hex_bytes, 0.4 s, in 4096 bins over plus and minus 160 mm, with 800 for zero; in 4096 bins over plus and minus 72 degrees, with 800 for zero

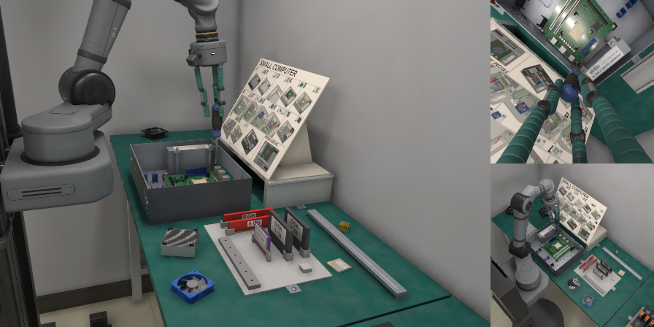R -75 281 1181, 13 99 0, -95 13 -29, 35. Base. Camera 491, 2 35 94, 100 -5 0

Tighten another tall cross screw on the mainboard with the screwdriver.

7DE7EC8047CA8A8D55FF8800800800
